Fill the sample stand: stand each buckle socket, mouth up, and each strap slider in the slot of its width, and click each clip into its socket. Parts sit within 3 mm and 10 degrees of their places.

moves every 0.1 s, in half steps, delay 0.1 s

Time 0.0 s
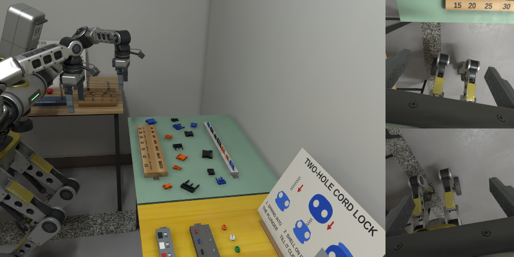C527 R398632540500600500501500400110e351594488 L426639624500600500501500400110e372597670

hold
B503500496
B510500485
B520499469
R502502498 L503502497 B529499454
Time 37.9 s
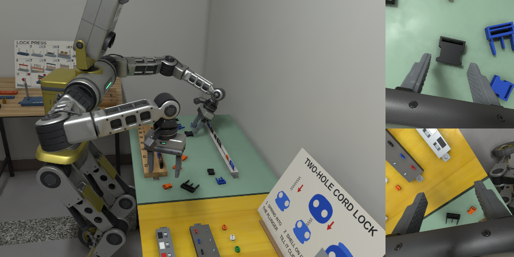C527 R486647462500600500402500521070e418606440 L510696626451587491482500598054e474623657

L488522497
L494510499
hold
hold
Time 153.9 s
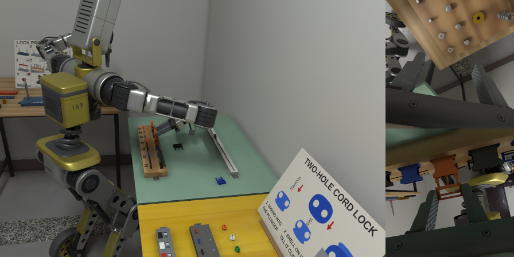C527 R467682591415550482521500402035e517631533 L381647707500600500553500585070e320617677

R500512500
R500512500
R500512500
R500514500
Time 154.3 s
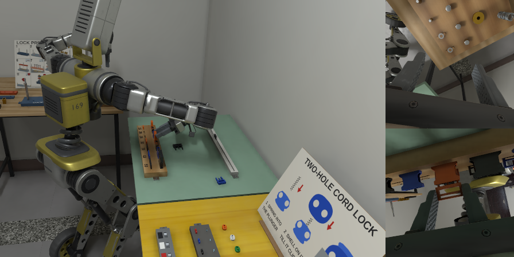C527 R467684591415550482521500402035e517632534 L381647707500600500553500585070e320617677

R500516500
R500520500
R498522500
R498524498
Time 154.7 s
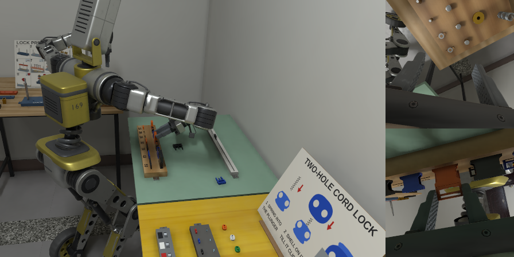C527 R467684591415548481522500402035e517633535 L381647707500600500553500585070e320617677

hold
hold
R498512500
R498504498499500494510
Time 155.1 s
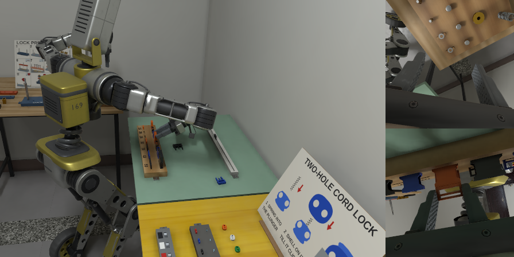C527 R467685591414548481522500402035e517633534 L381647707500600500553500585070e320617677

R498502498501500496508
R500500500
hold
R502498500
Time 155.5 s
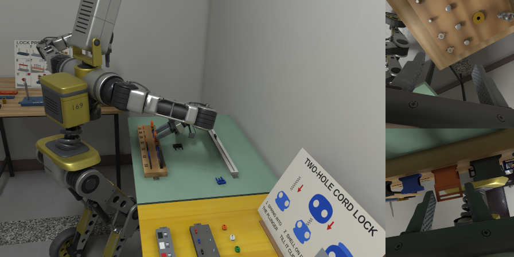C527 R467685591415549481522500402043e517633534 L381647707500600500553500585070e320617677

R508488502
R518476504
R525468510500500498500
R526468514501500494500
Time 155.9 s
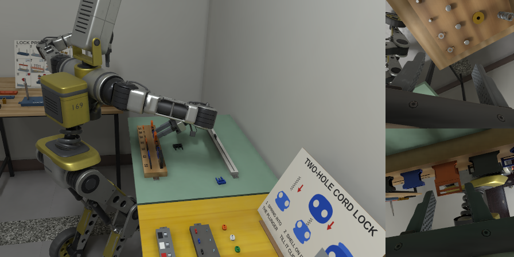C527 R470681592415550481522500402043e517631534 L381647707500600500553500585070e320617677

R518482531506500483500
R508502549513500470500
R502516574518498455500
R503520595524496440496e502464574
